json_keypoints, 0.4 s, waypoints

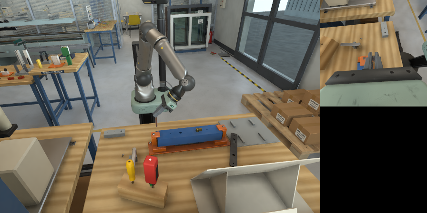R 482 44 182, 0 -70 -71, -100 0 0, 7. Base. Camera 1235 -1 716, -83 8 -54, 12 99 -4
{"arm": {"points": [481.5, 128.9, 267.2, 495.2, 44.5, 182.0, 468.5, 44.4, 182.0]}, "base": [0.0, 0.0, 0.000]}

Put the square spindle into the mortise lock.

{"arm": {"points": [526.6, 245.3, 260.5, 537.2, 160.8, 175.4, 517.2, 160.7, 175.3]}}
